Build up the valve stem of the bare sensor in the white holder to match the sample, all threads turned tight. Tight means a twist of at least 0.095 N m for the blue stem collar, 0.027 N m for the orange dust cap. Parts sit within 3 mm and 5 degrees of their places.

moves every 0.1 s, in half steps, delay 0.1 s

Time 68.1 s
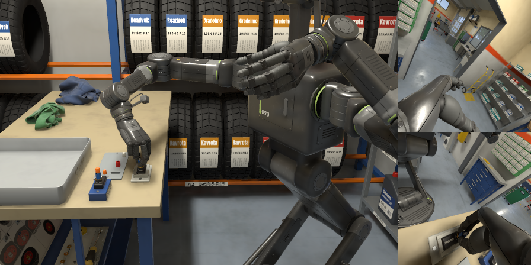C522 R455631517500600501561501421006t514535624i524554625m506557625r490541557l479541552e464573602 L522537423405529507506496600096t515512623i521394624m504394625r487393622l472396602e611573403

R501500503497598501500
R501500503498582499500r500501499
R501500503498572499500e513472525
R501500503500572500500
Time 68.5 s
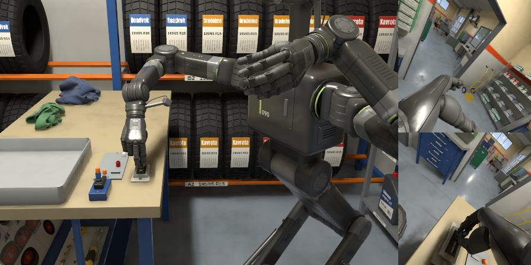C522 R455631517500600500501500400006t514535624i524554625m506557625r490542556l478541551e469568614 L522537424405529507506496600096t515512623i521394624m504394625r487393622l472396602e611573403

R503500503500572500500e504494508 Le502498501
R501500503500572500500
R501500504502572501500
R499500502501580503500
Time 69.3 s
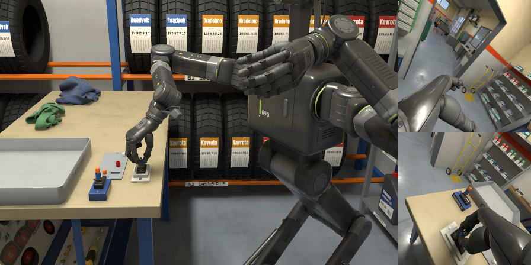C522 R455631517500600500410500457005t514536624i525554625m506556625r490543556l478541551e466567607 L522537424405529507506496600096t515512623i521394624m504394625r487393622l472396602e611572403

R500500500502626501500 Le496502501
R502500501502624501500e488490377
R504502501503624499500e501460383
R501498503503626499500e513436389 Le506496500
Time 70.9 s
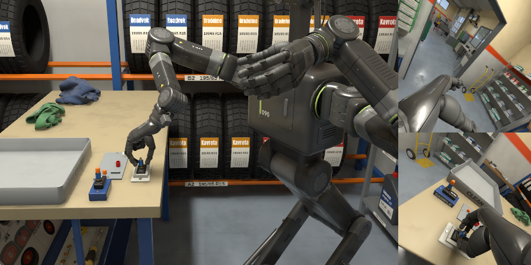C522 R455632516500600501401501484021t515528624i524565626m506564625r490540560l478540555e465550588 L522537423405529507507496600096t515512623i521394624m504394625r487393622l472396602e612572403

R499498504497394501500r500500504l500500502
R499498502498404499500r500500502e523508576
R499496502498414499500r500500502
R498496499498426499500l500500501
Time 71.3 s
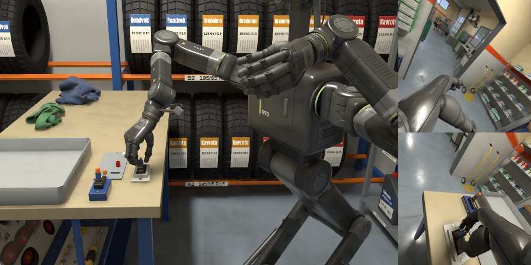C522 R455632517500600502437501422021t515529624i524565626m506564625r490540565l478540558e469554608 L522536424405529507506496600096t515512623i521394624m504394625r487393622l472396602e612572403

R497498501498438499500
R496498501498442499500l501500501e502518515
R498498499498440499500e495546515
R498498499498436499500e491564514
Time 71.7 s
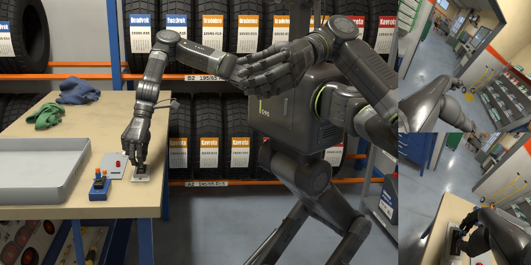C522 R455631517500600501477501403021t515529624i524565626m506564625r490540566l479540559e470554612 L522537424405529507506496600096t515512623i521394624m504394625r487393622l472396602e612572403

R499498502500434500500l500499501e489568503 Le500500500
R499498502500432500500e488566492
R500500500500416500500e482566471
R500500500500398500500
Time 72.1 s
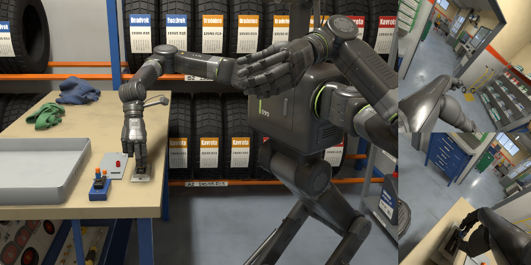C522 R455631517500600501523501403021t515529624i524565626m506564625r490540566l479539560e468568613 L522536424405529507506496600096t515512623i521394624m504394625r487393622l472396602e612572403

R500500500500384500500
R499498497500378500500
R501498498500374500500e476506388
R501498498500376500500i500498500m500499500e484490384
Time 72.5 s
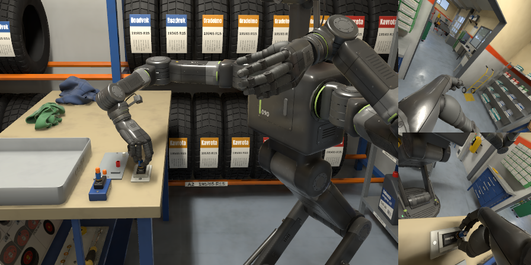C522 R455631517500600500586500450021t515529624i524565626m506564625r490540566l479539560e463576598 L522537424405529507506496600096t515512623i521394624m504394625r487393622l472396602e612572403

R500498500502376501500t500504500i500494500m500495500
R500498500501376503500e498486393
R502498501501412503500t500504500i500494500m500495500
R499496502503458503500t500504500i500494500m500495500
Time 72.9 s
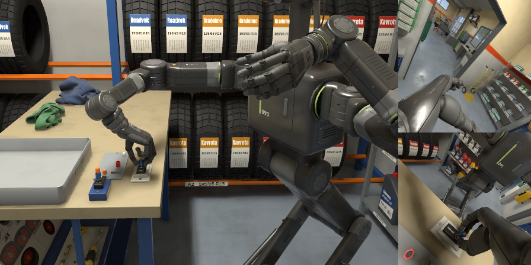C522 R455632516501600499595499531013t515532624i524559626m506560625r490540566l479539560e461575577 L522537423405529507506496600096t515512623i521394624m504394625r487393622l472396602e612572403

Ri500494500m500495500
R499498504501498503500t500499500i499498499m500495500
Rt501502500i499497499m500499500
Rt502508498i499496499m500499499r500500499l500501499
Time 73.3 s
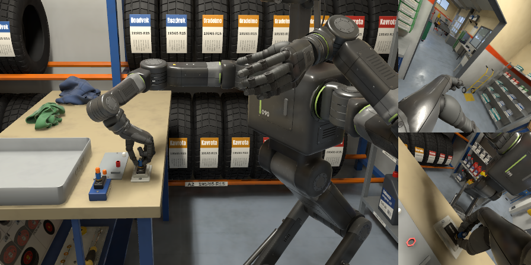C522 R455631516500600500592500540009t514531625i524556626m506555626r490540566l479539560e461574572 L522537423405529507506496600096t515512623i521394624m504394625r487393622l472396602e612572403

R499500502500518500500t502513496i499494498m500498498r500500497l501500497
R499500502499562502500t502513496i498493497m499496497l501500497
R499500504499604502500i498492497r500500497l501501497e499504579
R500500506498624499500r500500497l501501497 Le496504499
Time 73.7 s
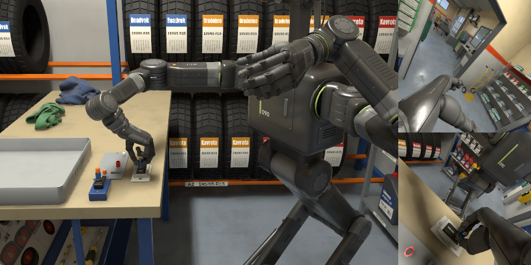C522 R455632516499600500599501514006t514534624i524556626m506555625r490540563l479539557e461574576 L522537423405529507506496600096t515512623i521394624m504394625r487393622l472396602e612572403

R500498506498624499500r500500497
R501500504498626499500r500500497l500500498e521494622
R501498504498624499500
R501498504498616499500t503510497r500501497l500500498
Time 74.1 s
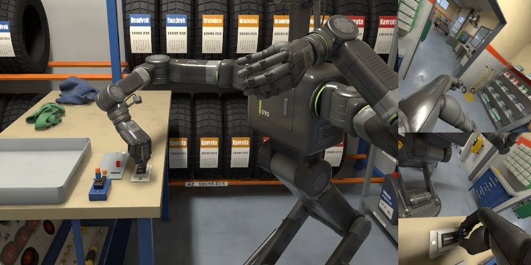C522 R455632516499600501575501434006t513535624i524556626m506556624r490540560l479540554e463574597 L522537423405529507506496600096t515512623i521394624m504394625r487393622l472396602e611573403

R501498504497608501500e529470576
R501500504497594501500
R503500505497580501500m500495498r499501499l500501499
R503500503498574499500
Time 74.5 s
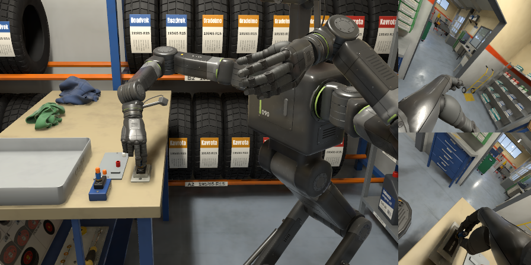C522 R455632517500600500513500401006t514535624i524556626m506556625r490541557l479540552e468569613 L522537424404529507506496600096t515512623i521394624m504394625r487393622l472396602e611573403

R501500503500572500500
R501500503500570500500r500501499l500501499
R501500503500570500500
R501500503500572500500
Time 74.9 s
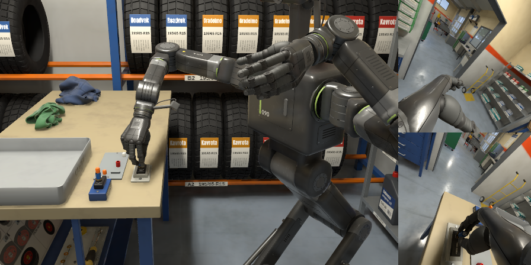C522 R455632517500600500465500406006t514535624i524556626m506556625r490542556l478541551e470566616 L522537423405529507506496600096t515512623i521394624m504394625r487393622l472396602e611573403

R501500503499582502500
R501500503501590503500
R501500503502600501500
R502502501500612500500
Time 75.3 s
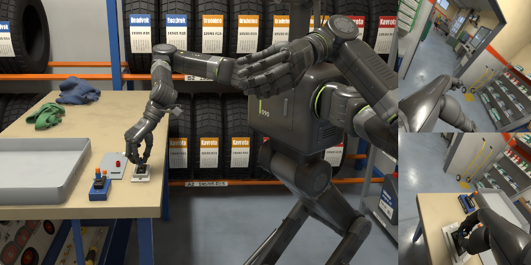C522 R455631517500600500419500441006t514535624i524556626m506556625r490542556l478542551e467567611 L522537424405529507506496600096t515512623i521394624m504394625r487393622l472396602e611573403

R502500501500622500500e470502380
R502500501502626501500
R502500501502626501500e487494372
R502500501502624501500e501460377
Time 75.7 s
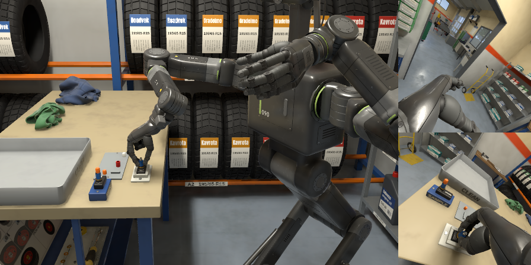C522 R455632516501600499402501521006t514535624i524556626m506555624r490542556l478542551e462568590 L522537423405529507506496600096t515512623i521394624m504394625r487393622l472396602e611573403

R502500501504624501500e513424383 Le502498501
R501498503503626499500e523428398
R499498502502606501500t502506498i499495498m500498499e518462428
Rt500501500i500499500m500499500
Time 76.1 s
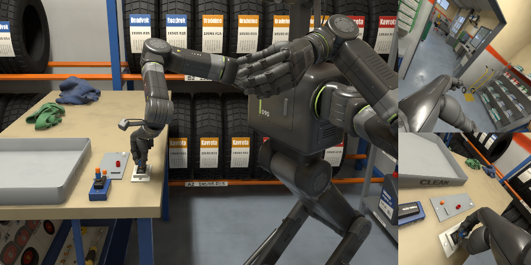C522 R455632516500600500452500588006t514535624i524556626m506555624r490542556l478542551e463557568 L522537423404529507506496600096t515512623i521394624m504394625r487393622l472396602e611572403

R501498503500490500500t500499500i500501500m500501500
R501496504500432500500t500499500i500502500m500502500e501480523
R501496504500394500500t500498500i500502500m500503500
R501496503500380500500t500498500i500503500m500503500e500472567
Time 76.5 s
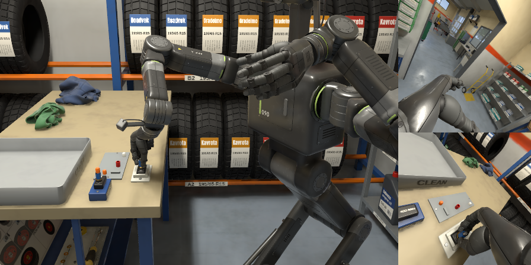C522 R455632516500600500439500579010t514533624i525558626m506557625r490542556l478542551e464554566 L522537423405529507506496600096t515512623i521394624m504394625r487393622l472396602e611572403

R501498503500376500500t500495500i499508499m500506500r500499502l500499502
R501498504500376500500t501497500i499507499m500506500r500499504l500499503e504484602
R501498504500376500500i499504499l501497504e505512619
R501496503500378500500i500501500r500499506l501499505
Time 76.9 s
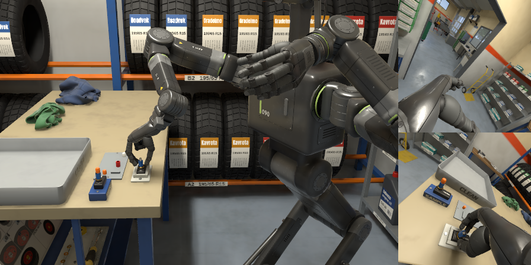C522 R455632516500600501400500504020t514529624i524565625m506563625r490541559l478541553e465550582 L522537423404529507507496600096t515512623i521394624m504394625r487393622l472396602e612572403

R501498504498384499500
R499496504498394499500r500499505l500500503
R499498504498404499500r500500502
R497498501498416499500r500500502l500500502e519498548
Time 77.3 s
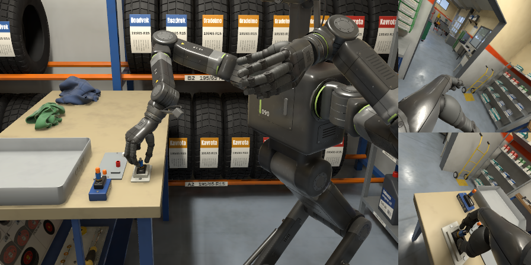C522 R455632517500600501426501432021t515529624i524565625m506564625r490540565l479539558e467554605 L522537424405529507507496600096t515512623i521394624m504394625r487393622l472396602e612572403

R497498501498430499500
R497496501498440499500
R497498501498442499500e503510511
R496498499498440499500e496534511
